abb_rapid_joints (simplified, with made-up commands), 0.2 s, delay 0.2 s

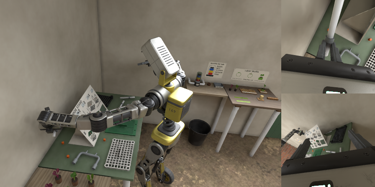R joints 85 62 -102 38 7 83 -73, 559 -435 317, 51 85 -11, 73 -50 -48, 110. L joints 102 74 -111 51 -56 74 106, 474 581 226, 36 -29 -89, -70 -71 -5, 14. Torso joints 464. Base. Camera -401 961 1073, 47 -70 -55, -81 -59 6
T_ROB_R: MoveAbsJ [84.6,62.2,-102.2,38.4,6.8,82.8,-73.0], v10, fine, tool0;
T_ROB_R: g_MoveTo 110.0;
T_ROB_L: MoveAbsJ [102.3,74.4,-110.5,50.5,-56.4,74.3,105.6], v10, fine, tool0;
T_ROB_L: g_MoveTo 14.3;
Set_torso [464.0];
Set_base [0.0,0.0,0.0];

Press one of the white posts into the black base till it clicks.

T_ROB_L: MoveAbsJ [107.5,75.5,-103.7,50.3,-46.3,87.8,118.0], v300, fine, tool0;
T_ROB_L: g_MoveTo 0.3;
Set_base [-0.1,0.1,0.0];
